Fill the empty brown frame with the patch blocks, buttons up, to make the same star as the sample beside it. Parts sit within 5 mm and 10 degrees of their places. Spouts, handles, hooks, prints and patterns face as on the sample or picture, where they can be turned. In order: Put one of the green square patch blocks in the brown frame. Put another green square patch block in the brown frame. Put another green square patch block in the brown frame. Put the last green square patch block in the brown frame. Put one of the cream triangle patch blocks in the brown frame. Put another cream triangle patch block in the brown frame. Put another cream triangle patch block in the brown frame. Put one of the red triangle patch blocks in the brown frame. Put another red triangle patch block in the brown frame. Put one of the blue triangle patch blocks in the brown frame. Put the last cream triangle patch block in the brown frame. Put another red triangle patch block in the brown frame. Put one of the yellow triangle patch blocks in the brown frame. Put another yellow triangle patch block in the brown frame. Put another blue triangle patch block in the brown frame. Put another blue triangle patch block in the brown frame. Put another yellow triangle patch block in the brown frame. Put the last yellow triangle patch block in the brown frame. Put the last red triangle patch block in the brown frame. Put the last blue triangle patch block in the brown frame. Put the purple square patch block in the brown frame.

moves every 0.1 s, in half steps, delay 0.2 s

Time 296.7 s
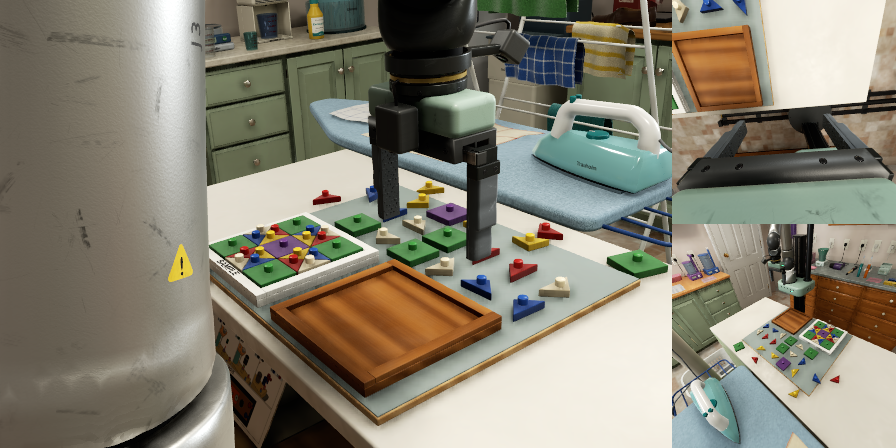C524 R524564386500600500557500418110e492469310

hold
B500502500
B500508500
B500517500
B500526500
B500534500
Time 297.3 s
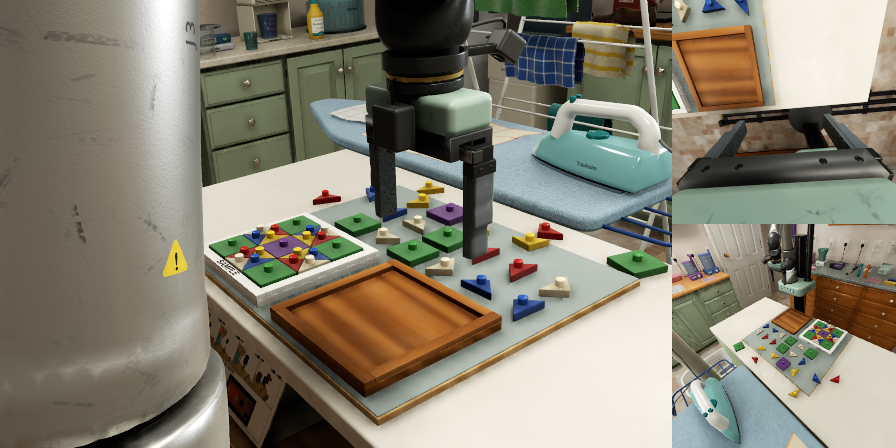C524 R522564389500600500557500418110e490469313

B500541500
B500548500
B499553500
B499558500
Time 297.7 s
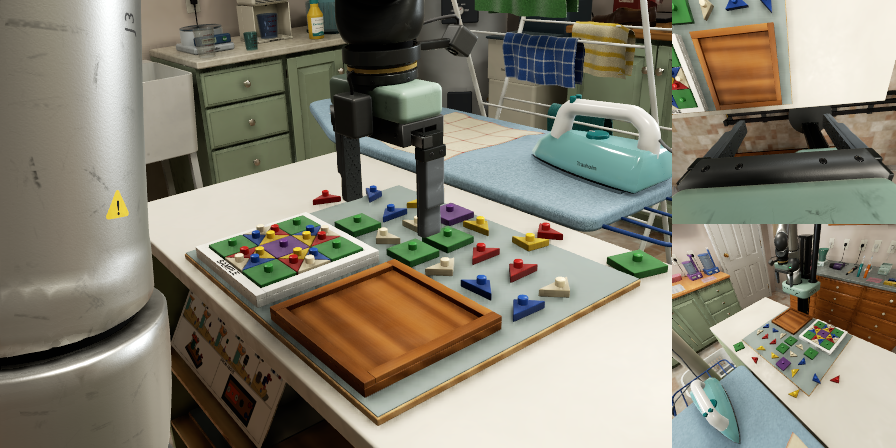C524 R512564404500600500557500418110e479469328

B500562500
B500565500
B500567500
B500569500
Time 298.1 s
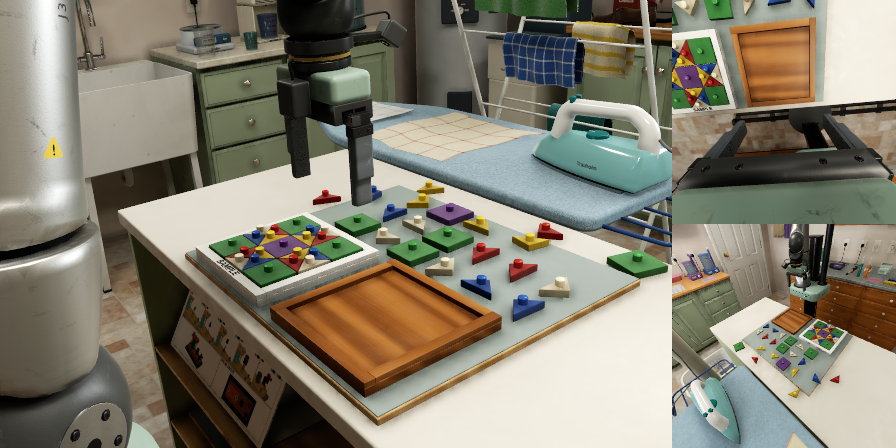C524 R496564426500600500557500418110e464469350

B499569500
B499567500
B500565500
B500562500
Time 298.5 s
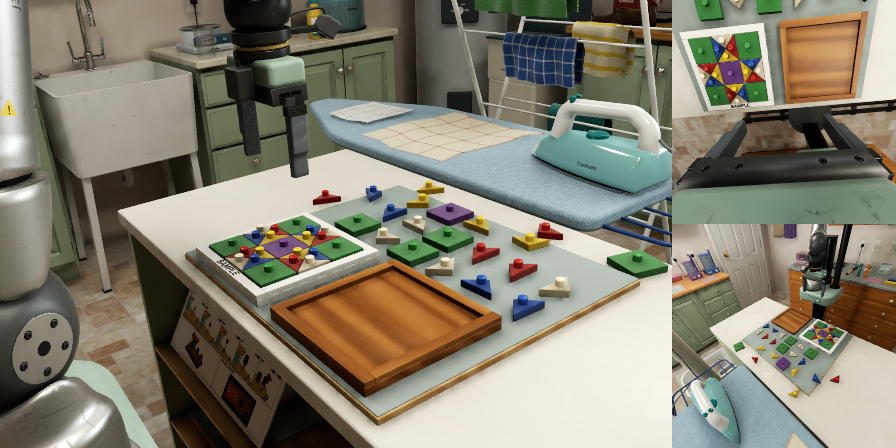C524 R478564451500600500557500418110e446469375

B500558500
B500552500
B500546500
B500539501
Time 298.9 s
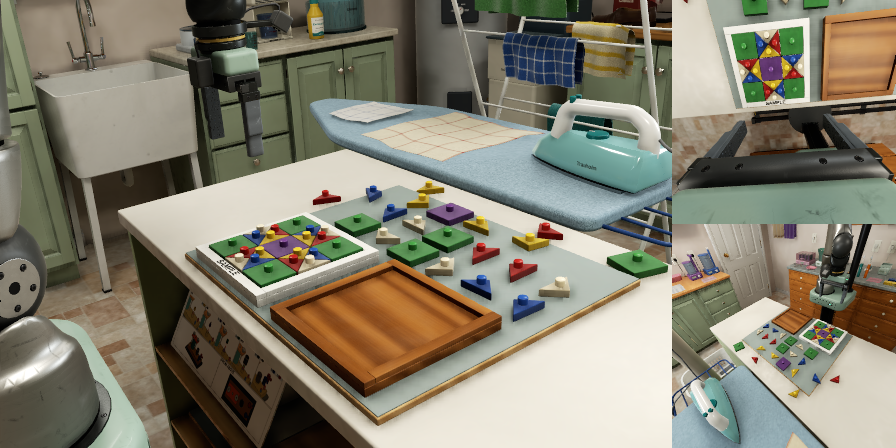C524 R463564473500600500557500418110e431469396

B499532500
B499525500
B501517500
B501508500
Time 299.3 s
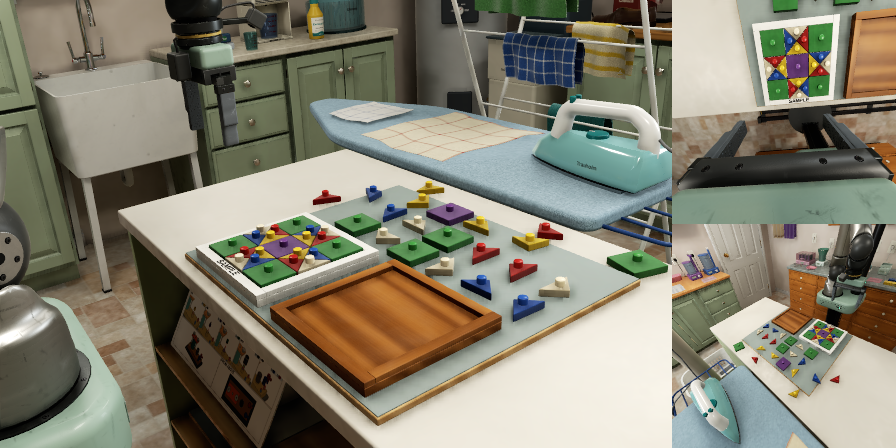C524 R454564485500600500557500418110e422469409

hold
hold
hold
hold
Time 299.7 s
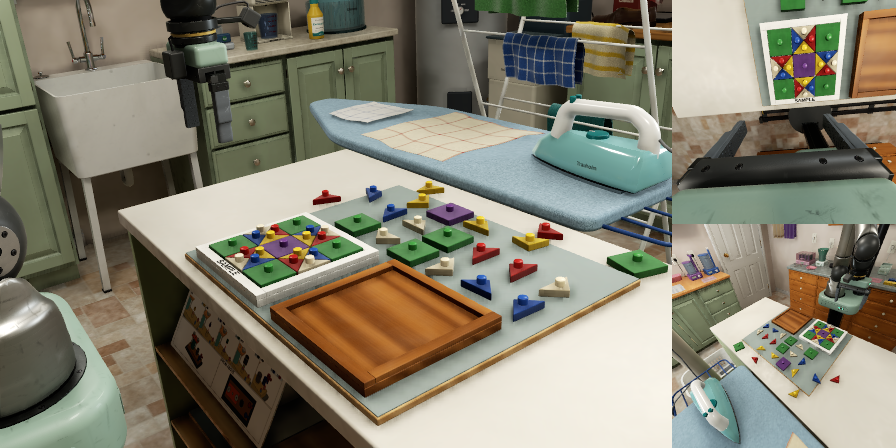C524 R454564486500600500557500418110e421469410

R500498500500500500460
R502494500500500500460
R507490504500500500460
R524488510500500500460
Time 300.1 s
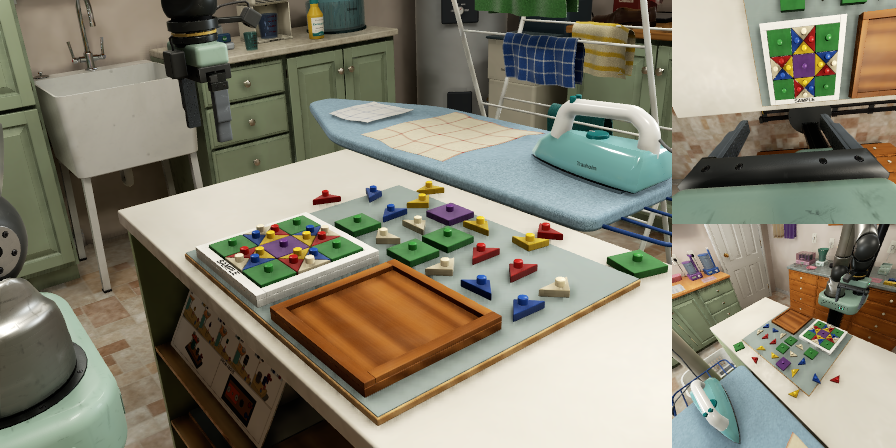C524 R454564486500600500557500418071e421469410

R543492519500500500467
R557502527
R564516531500502500500
R566538532
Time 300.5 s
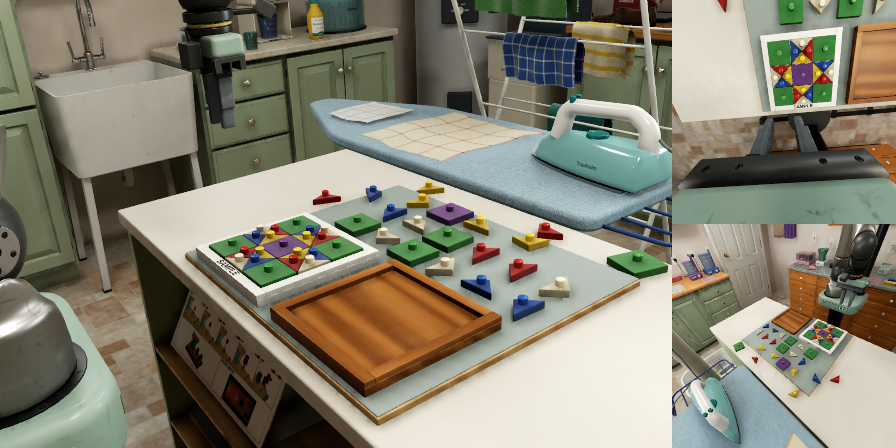C524 R462562490500600500557500418028e425470415

R567560530
R568572532
R568576532
R566578532
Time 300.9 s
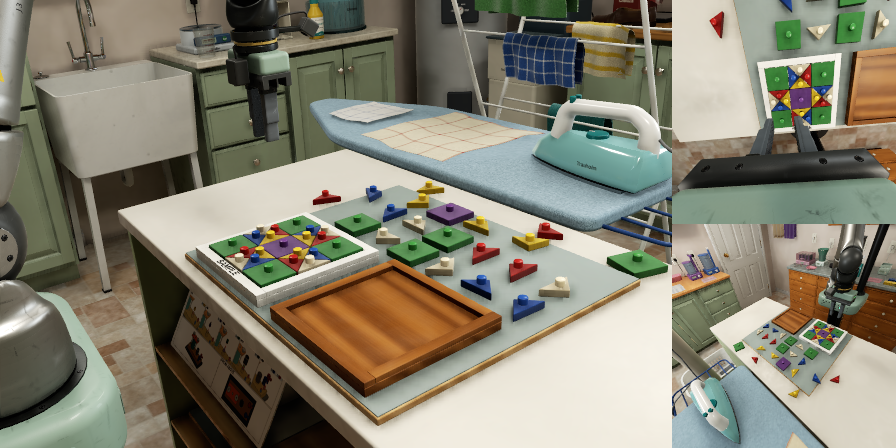C524 R477574498500600500557500418028e435477428

R566580532
R569580530
R567578530500502500500
R562574531
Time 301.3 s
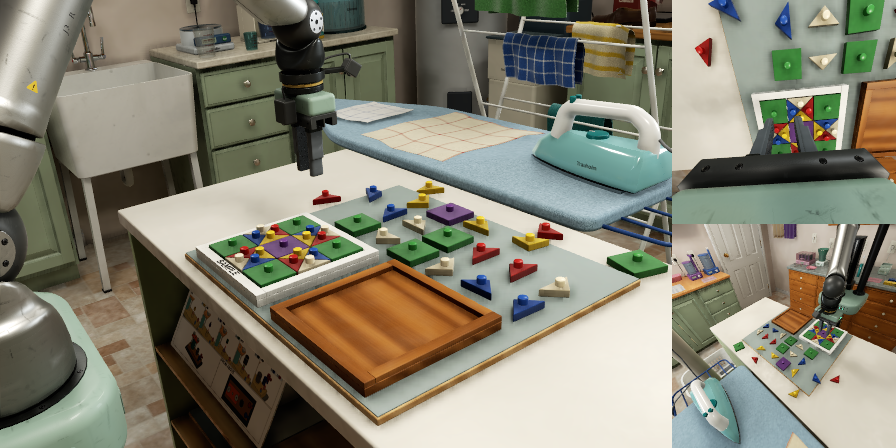C524 R492592505500600500557500418028e447488441

R557570527
R543552519
R528532511
R511514507
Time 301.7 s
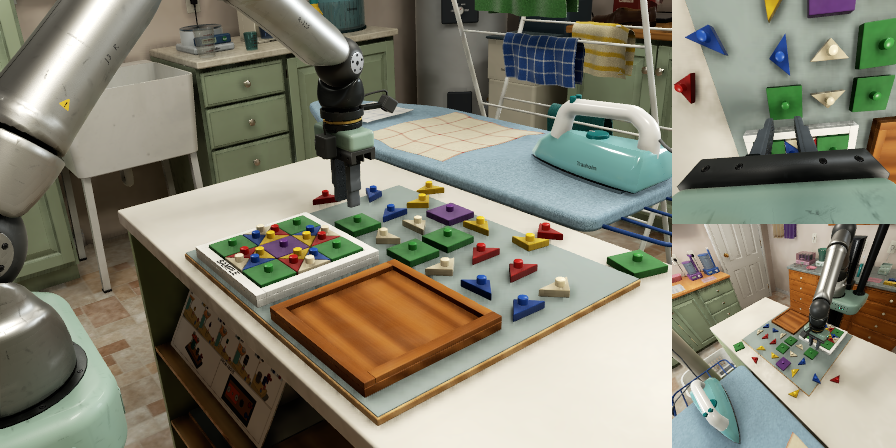C524 R504607510499600499556500417028e457501450

R503504503
hold
hold
R500510498500500498500
R500520498
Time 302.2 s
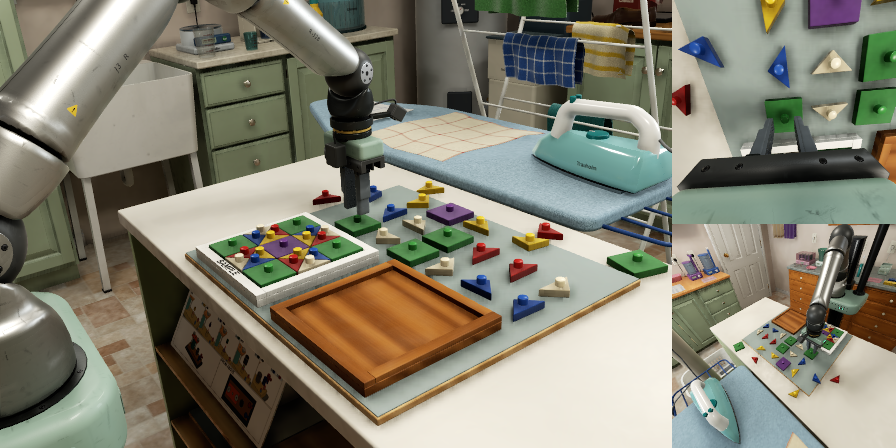C524 R506608511500600500556500417028e458503451

R500524500
R500518500
R500508500502502500500
R500502500
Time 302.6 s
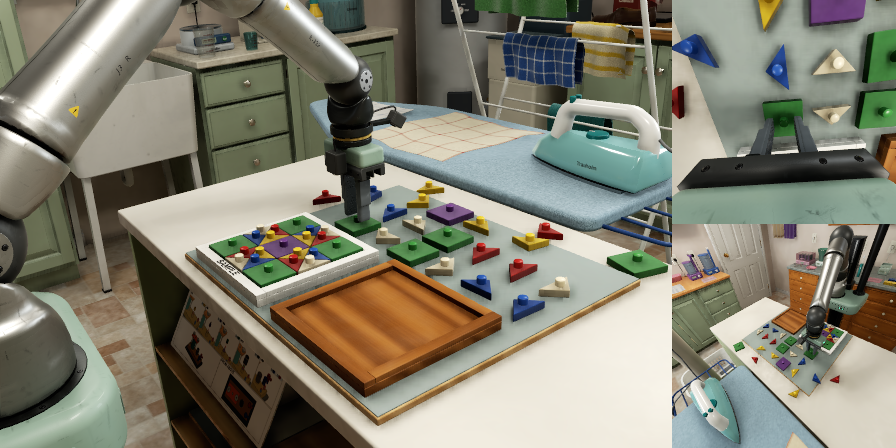C524 R506613511500600500556500417028e459505452

R500500500500500500500
R500500500500500500472
R500500500
hold
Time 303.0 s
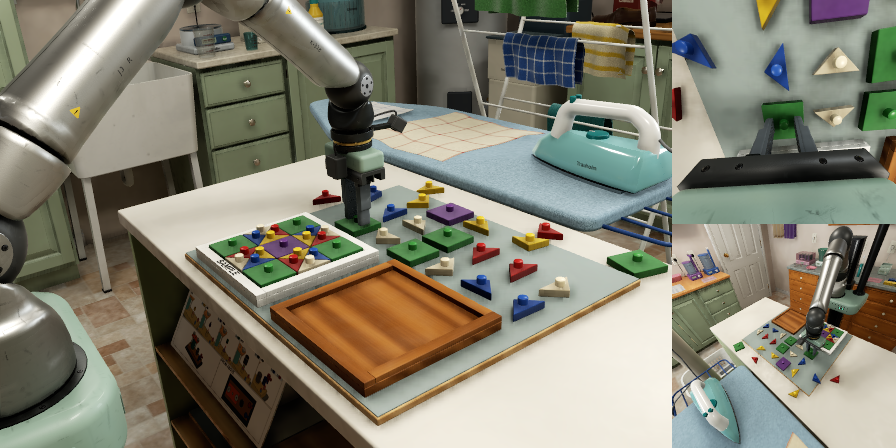C524 R506613511500600500555500417028e459505451

hold
R500498500
R500488498
R498472491
R494456467500498500500
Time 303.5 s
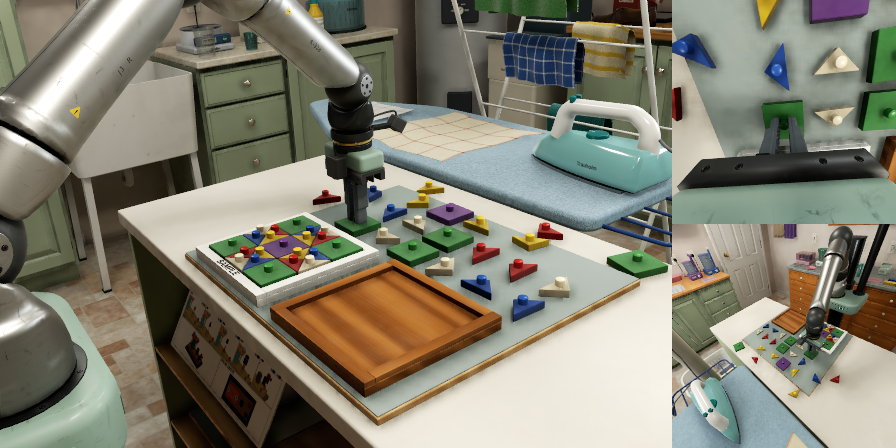C524 R506613511500600501555500417012e459504451

R489448439
R485460415
R482478402
R481492398
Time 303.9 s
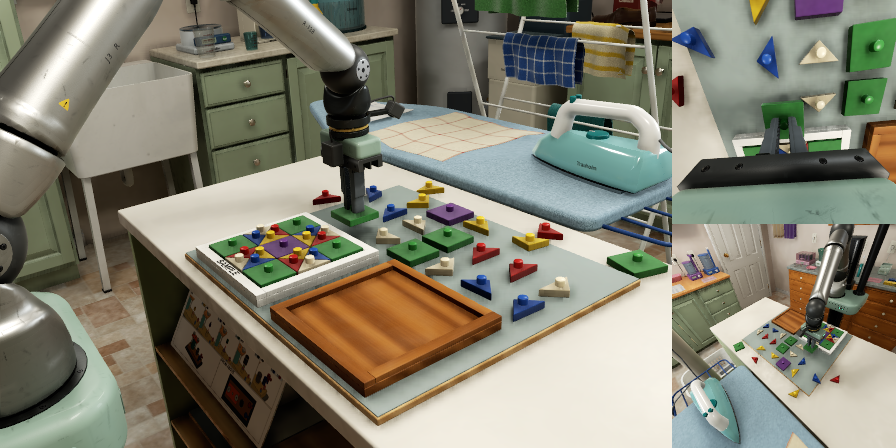C524 R504603501501600501556501417012e455493441

R481498398
R481500398498498500500
R481500398
R481500396
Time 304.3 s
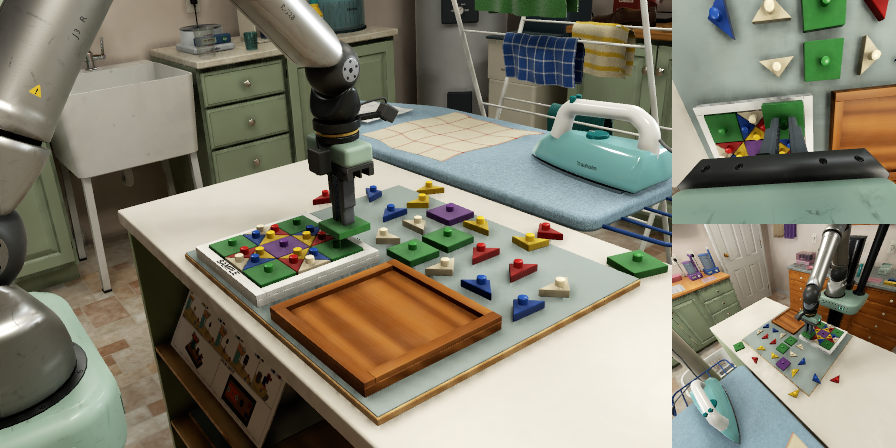C524 R500602479500600501556501417012e450483429

R481500398
R481500398500498502500
R480500400
R483502413
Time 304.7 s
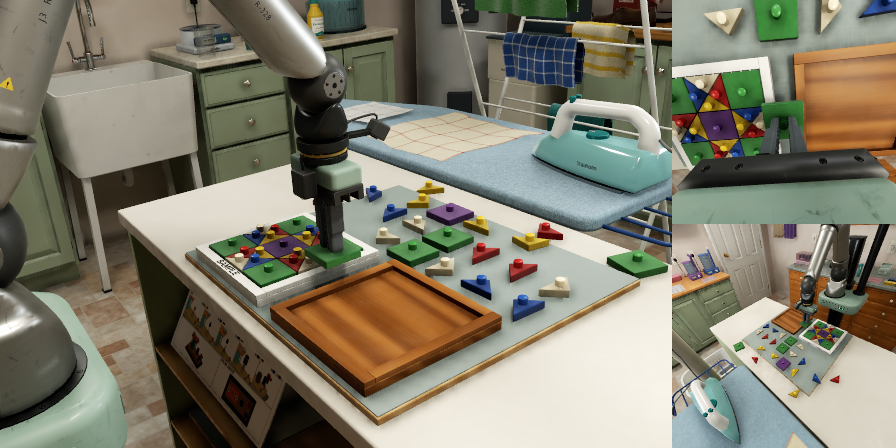C524 R496602456501600501557500418012e446476417

R487504431
R493508457
R497508481
hold
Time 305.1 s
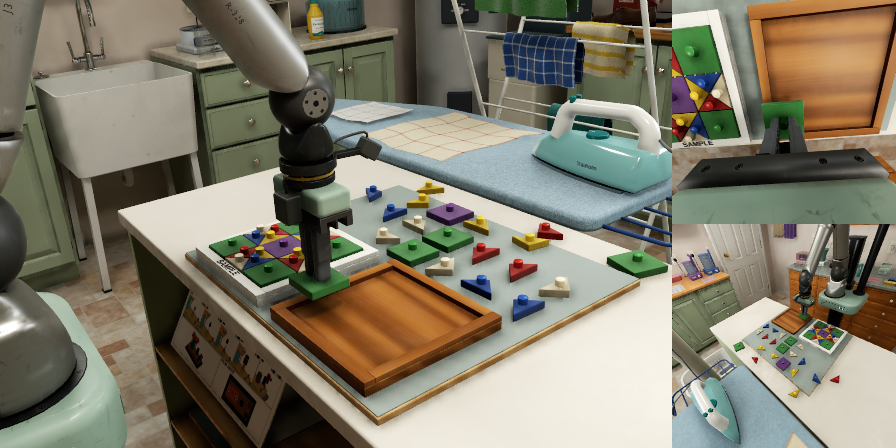C524 R493602438500600501557501418012e443473410

R500502498
hold
hold
R500512500
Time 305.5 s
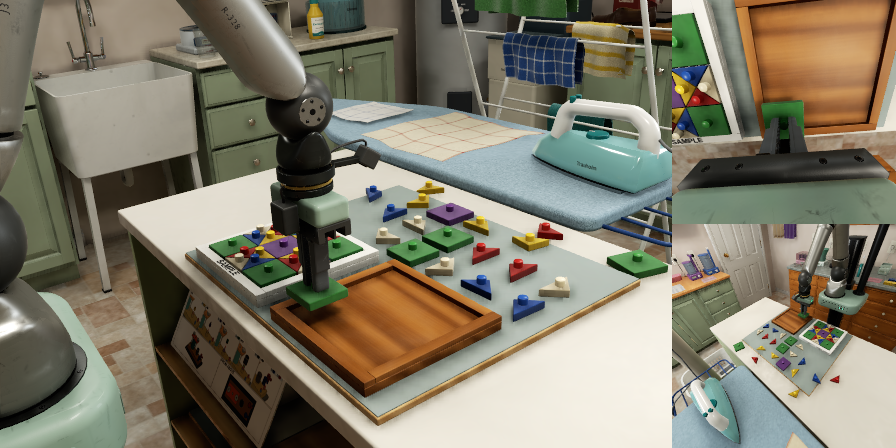C524 R493603436500600500557500418012e443474410

R500524500
R498528501
R494526500
R496518501
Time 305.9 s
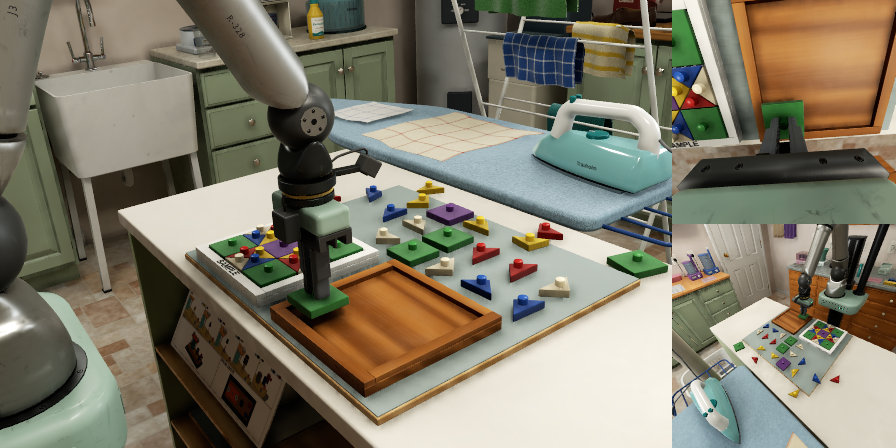C524 R492608437500600500557500418012e446475411

R498510501500500500516
R498504501
hold
hold
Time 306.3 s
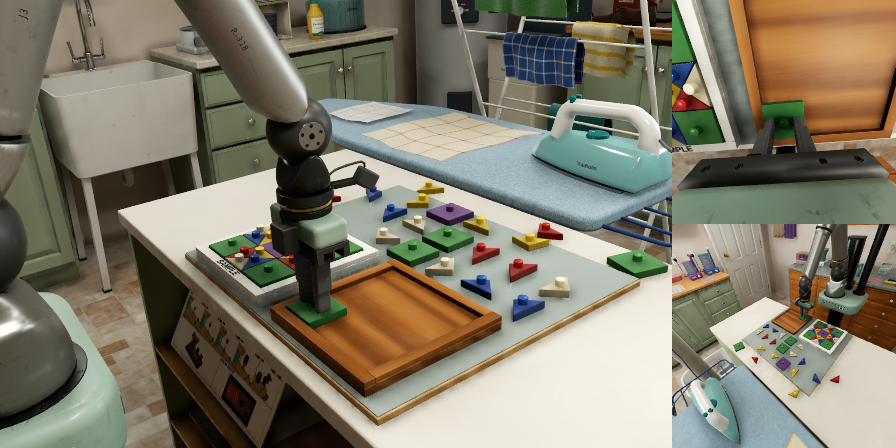C524 R491610437500600500557500418028e448476413

hold
R502490500
R505480505
R517476521
R533478541
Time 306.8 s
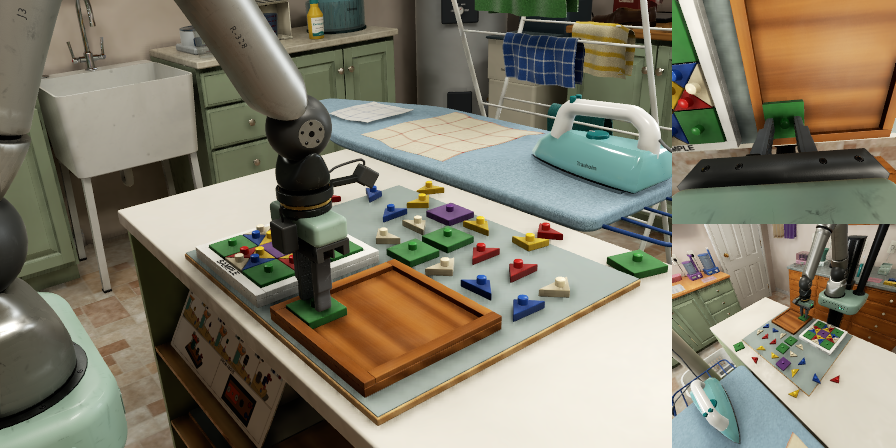C524 R492608437500600500557500418028e446475412

R550488562
R561496578
R565500583500502500500
R567500583
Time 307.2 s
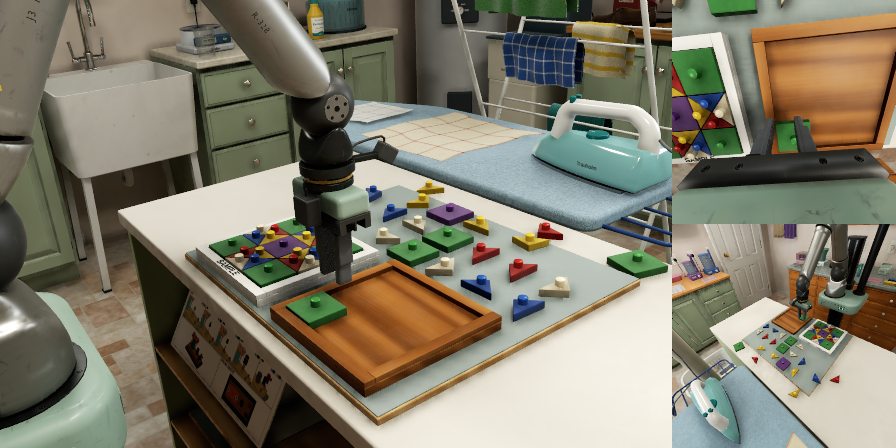C524 R502605450500600500557500418028e451479418

R567500583
R565502583
R563506578
R558512571500502498500
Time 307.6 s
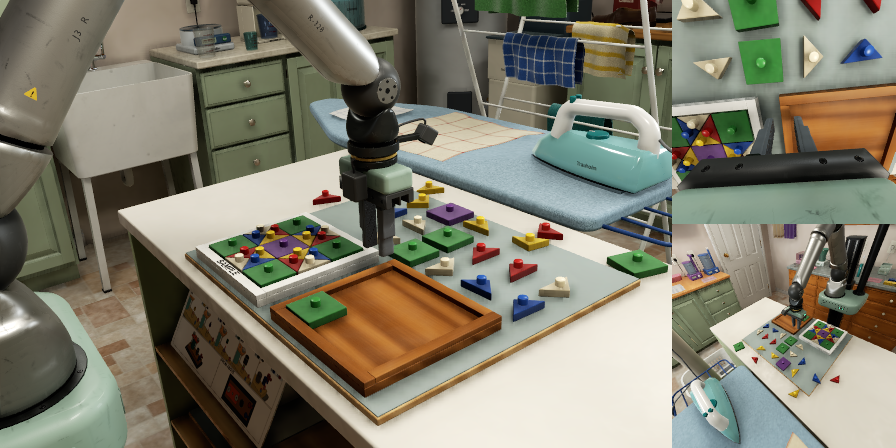C524 R517605469500600500557500418028e461488428

R542516552
R526514534
R513508514
hold
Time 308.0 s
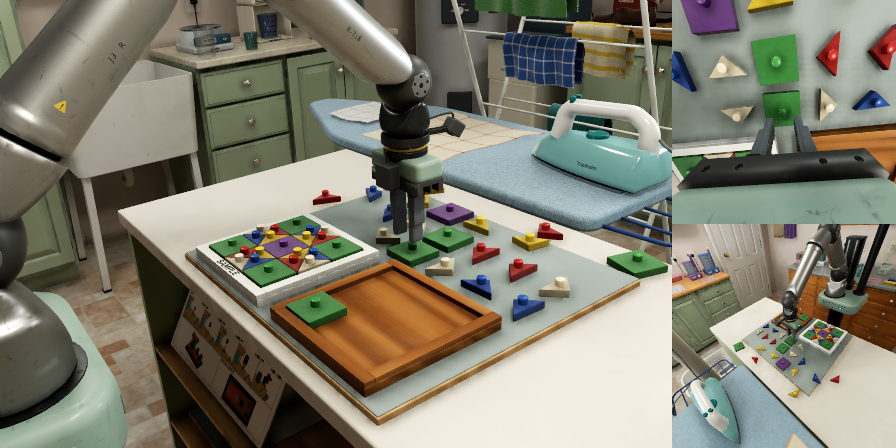C524 R526608481500600500556500417028e467498436

hold
R500500500
R500502500
R500510500
R500520500500500502500
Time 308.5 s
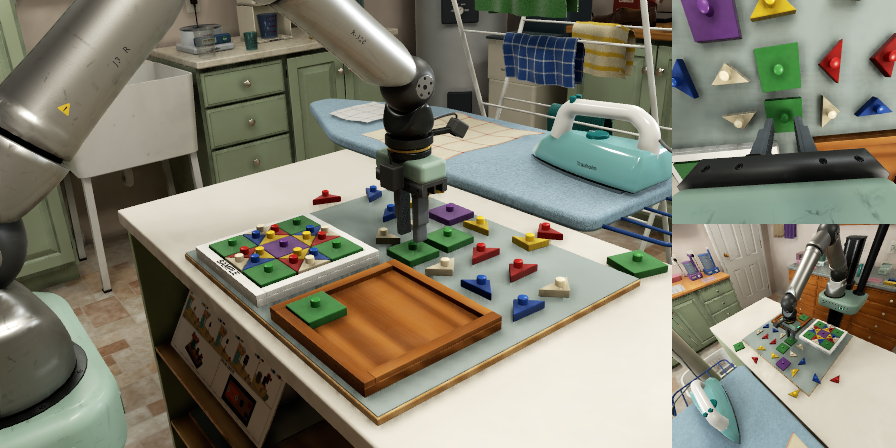C524 R527608481500600500556500417028e467498436

R500522498
R500518498
R500510500
hold
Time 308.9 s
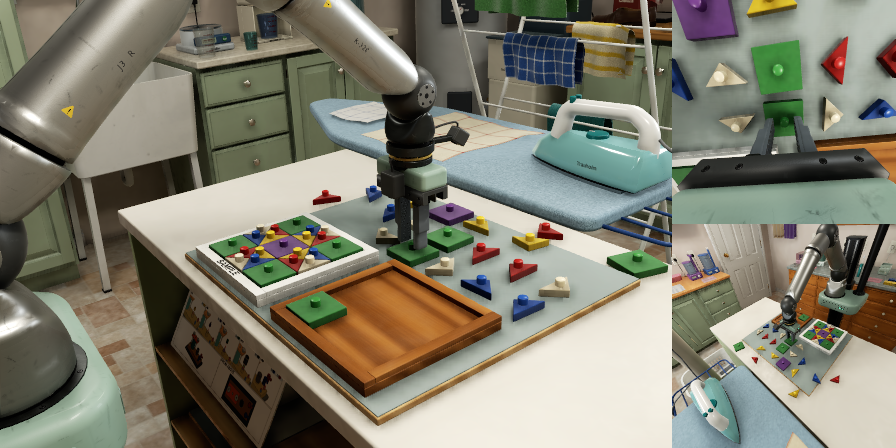C524 R527612481500600500556500417028e469500437

hold
R500500500500500500472
R500500500
hold
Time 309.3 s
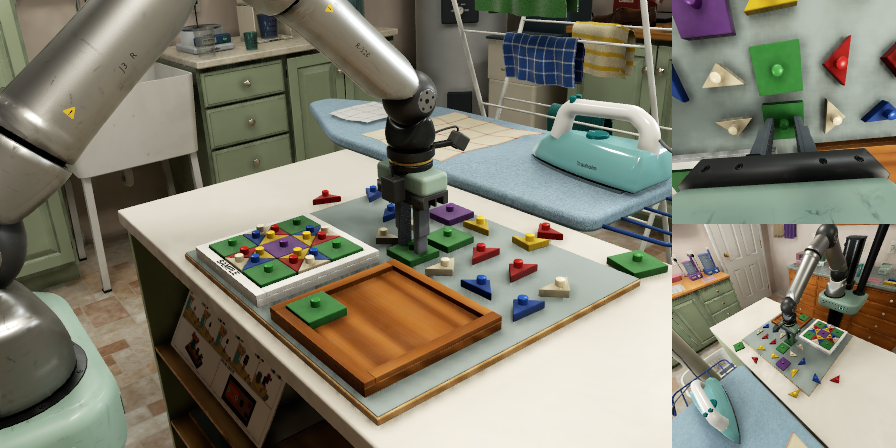C524 R527613481500600500556500417028e469501437

hold
R500498500
R499486498
R496472491
R488456468
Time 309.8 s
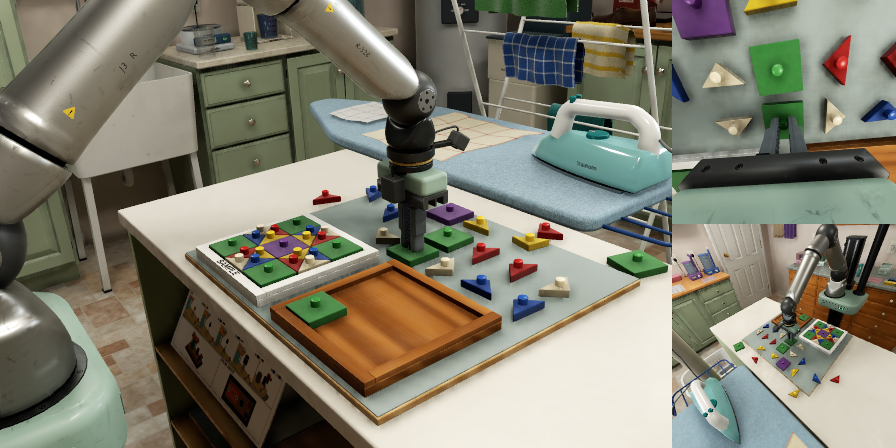C524 R527613481500600500556500417012e469500437

R478448443
R467460419500498500500
R464480408
R469494413500498500500
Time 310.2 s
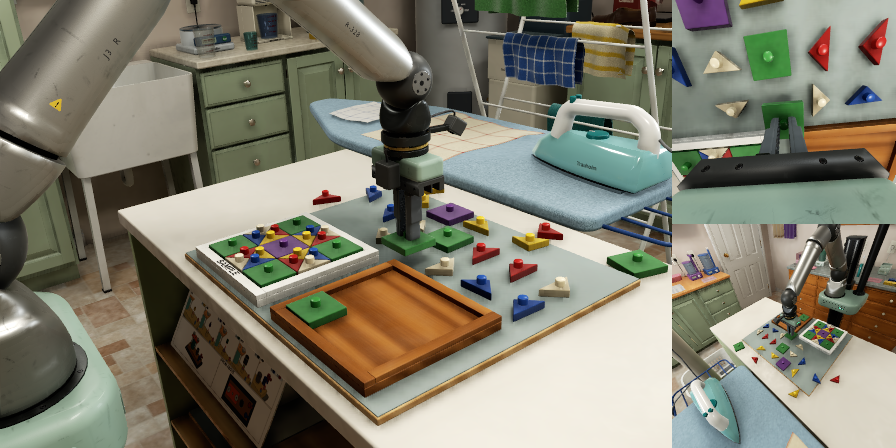C524 R523603472500600500556500417012e463490428

R474502431
R484508459
R492510482
R497506495
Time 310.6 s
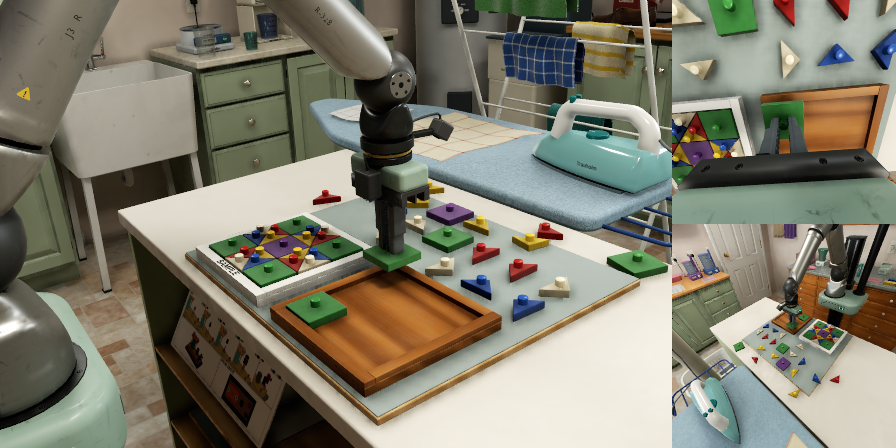C524 R517602455500600501557500418012e458484420

hold
R500500500500498500500
hold
hold
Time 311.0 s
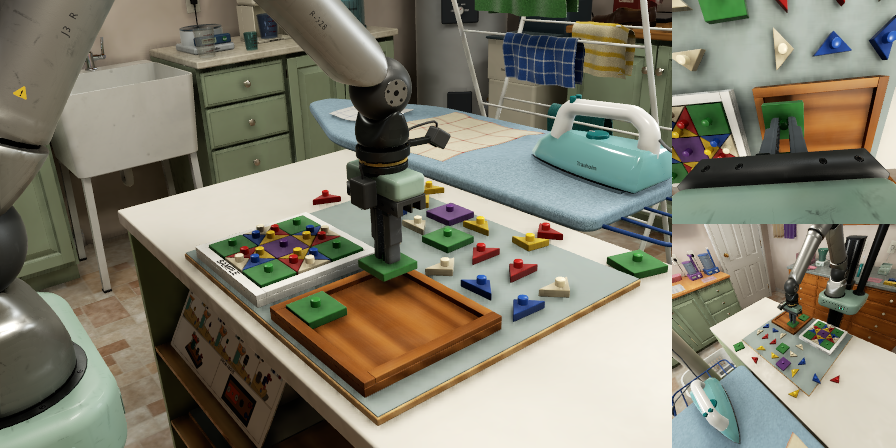C524 R516603453500600500557500418012e458484420

R502512500
R502524500
R501528502
R501524504
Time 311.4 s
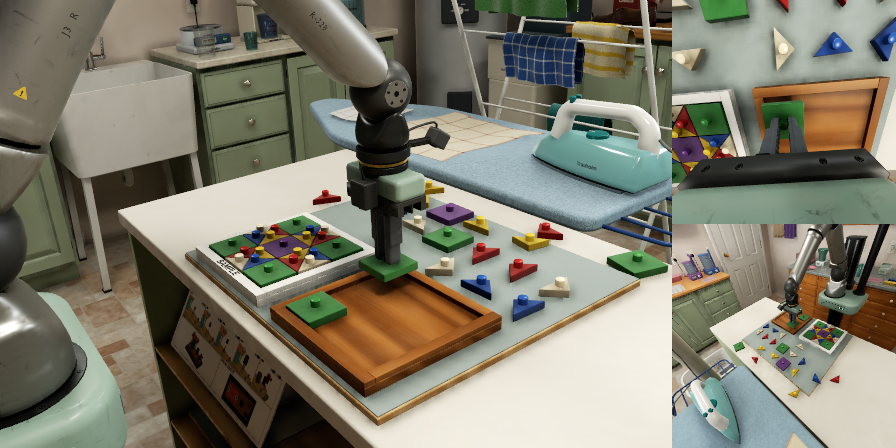C524 R517605453500600500558500418012e460485421

R501518504
R501512504500500500516
hold
hold
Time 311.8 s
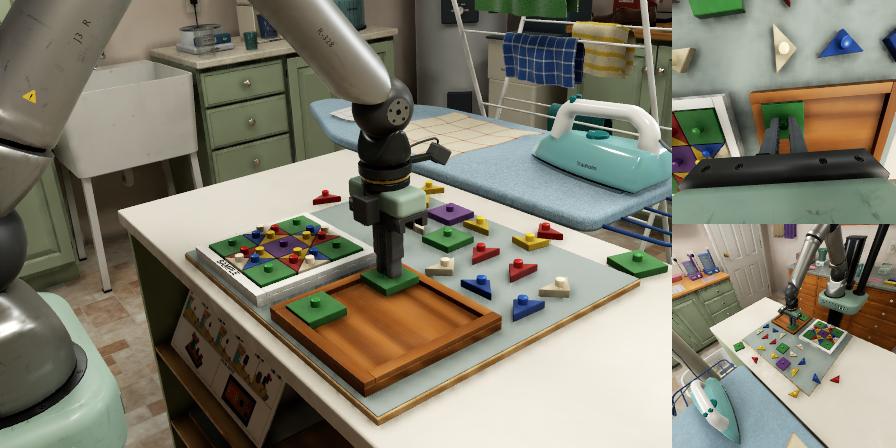C524 R517610454500600500558500418012e462487422

hold
R500498500
R500490500
R503480505
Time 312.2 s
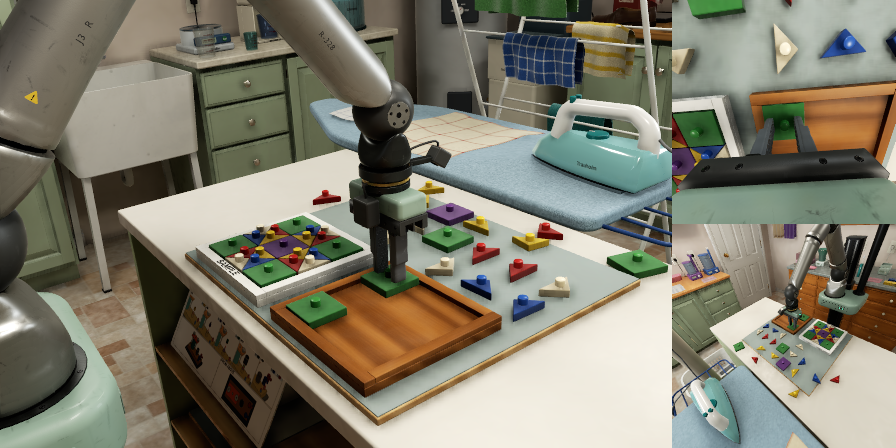C524 R517610454500600500558500418028e462487423

R515476522500502500500
R530478545
R545488567500502500500
R556496580500504500500
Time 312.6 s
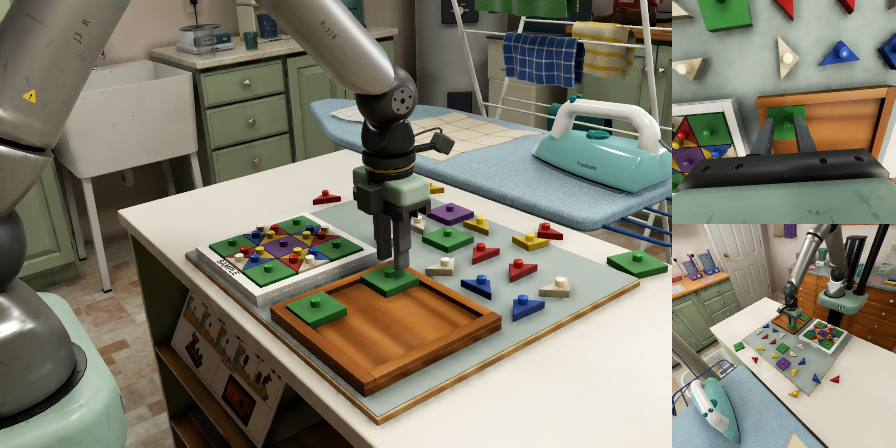C524 R520606460500600500557500418028e462487424

R560502588500504500500
R560502588500504500500
R557506583
R551512575500504498500
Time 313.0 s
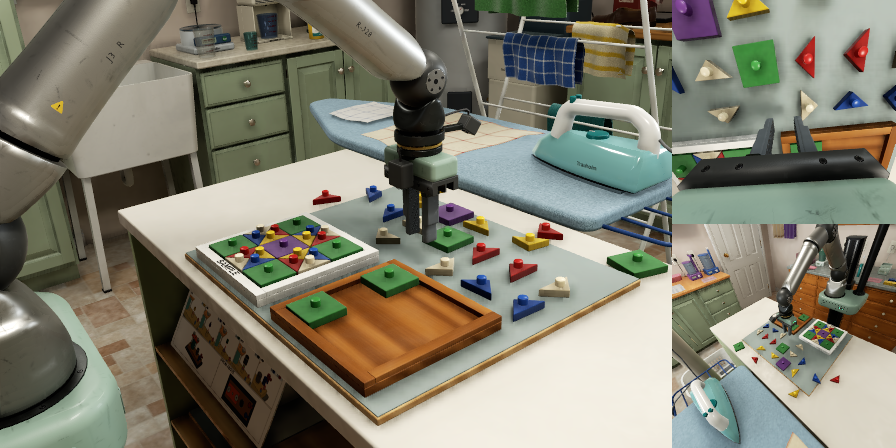C524 R533605478499600500555500416028e470499434

R537516555
R524514535
R513508516
hold
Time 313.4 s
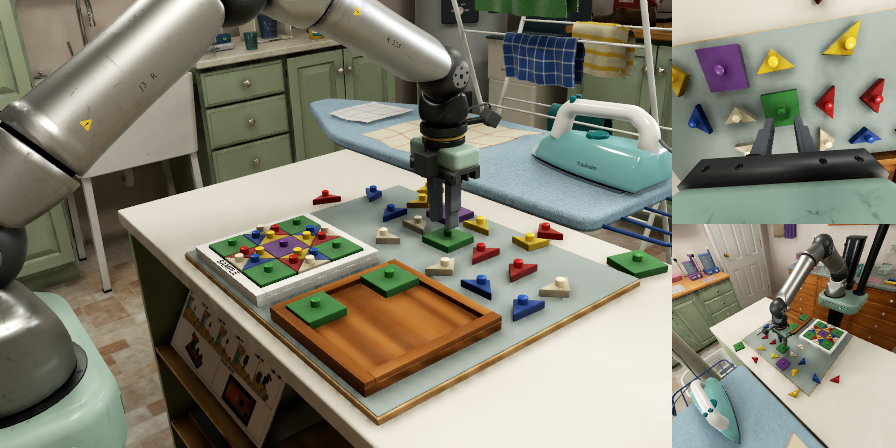C524 R541608491500600500553500415028e476512442

hold
R500500500
hold
R500506500500502500500
R500516500
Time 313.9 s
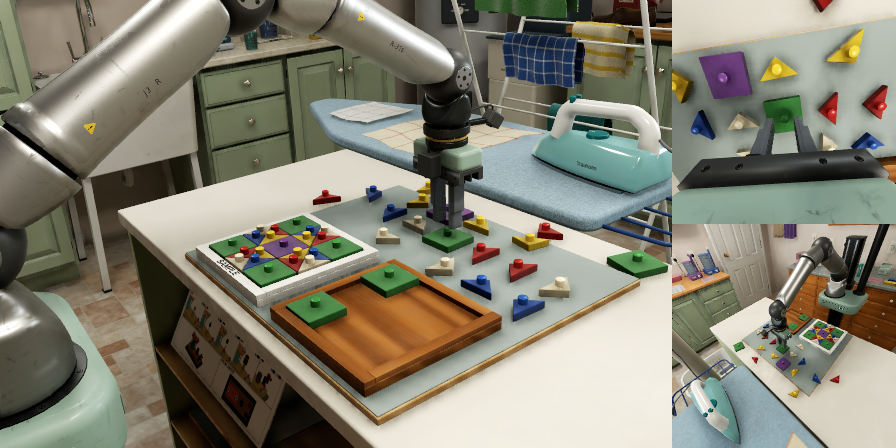C524 R542608492500600500553500415028e476512442

R502522500
R502522499
R500514498502500500500
hold
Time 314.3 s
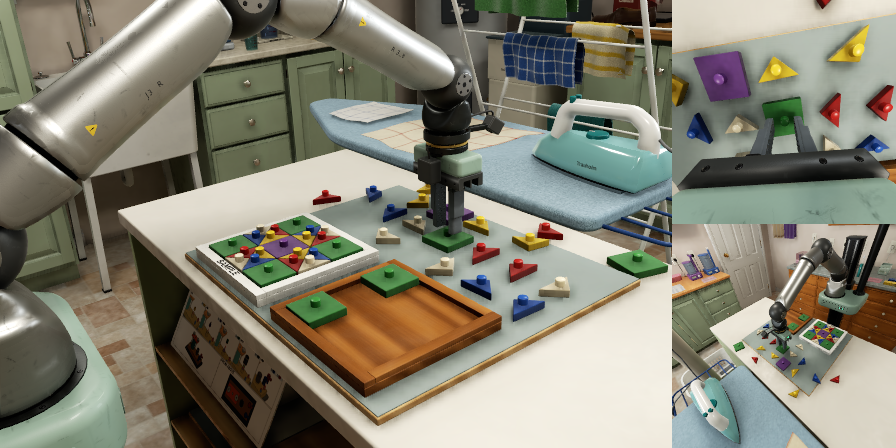C524 R542612492500600500552500415028e477514443

hold
hold
R500500500500500500472
hold
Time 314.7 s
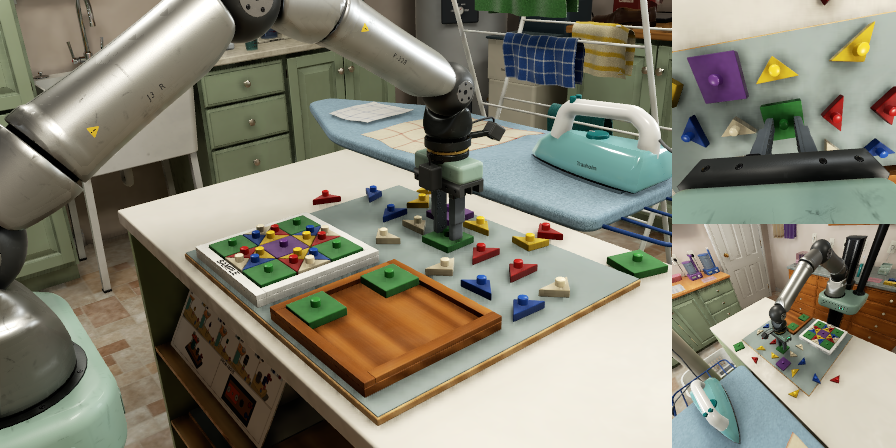C524 R542613492500600501552501415028e477514443

hold
hold
R500494500
R499482498
R492464482
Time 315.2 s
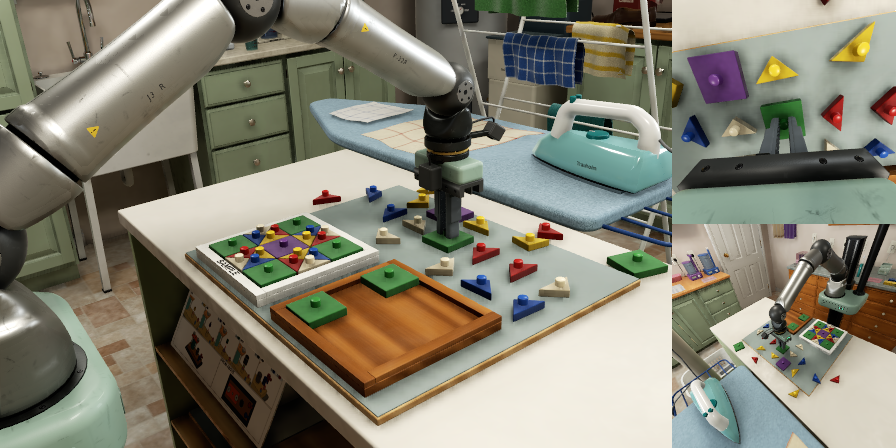C524 R542613492500600501552501415012e477514443

R482448456
R472450433
R464470416498502501500
R462486408
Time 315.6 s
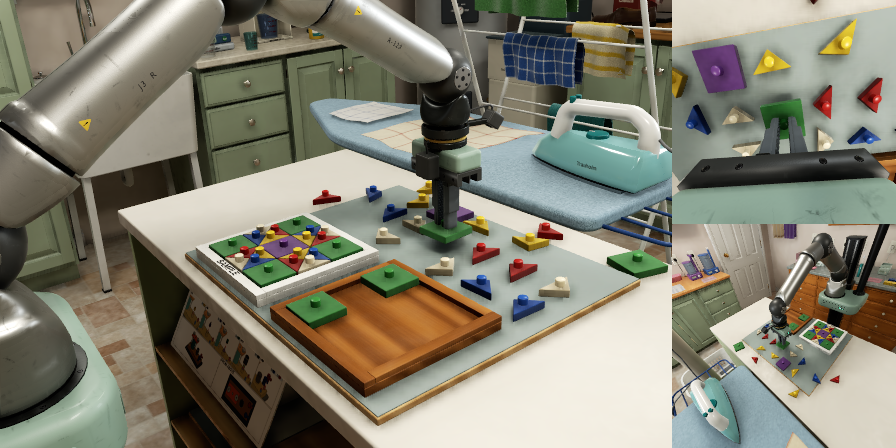C524 R539604485500600501552501415012e472503436

R460496407
R460498405
R460500405
R460500405
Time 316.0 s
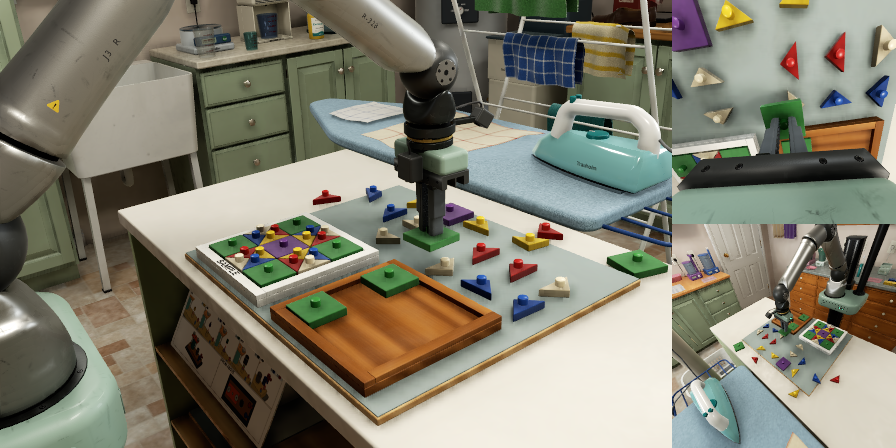C524 R531602465500600500552500414012e466490425

R460500407500502500500
R462500408
R460500405
R460500405
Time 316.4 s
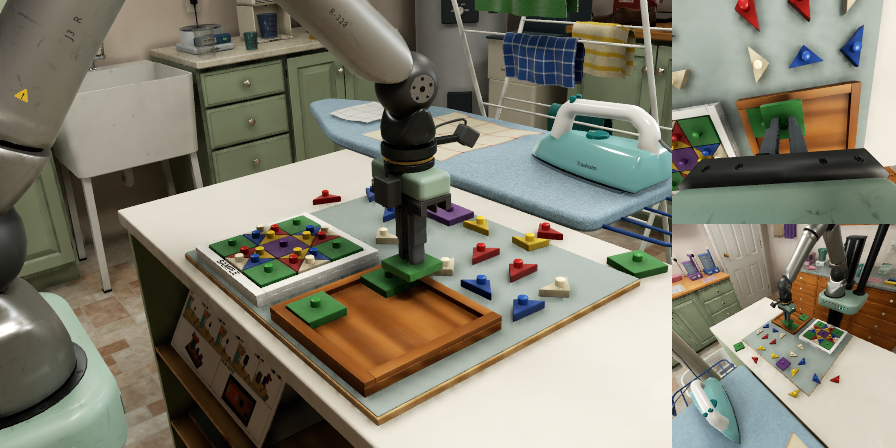C524 R522602444500600500551500414012e459482414

R460498405
R464500414
R469504428
R478508449
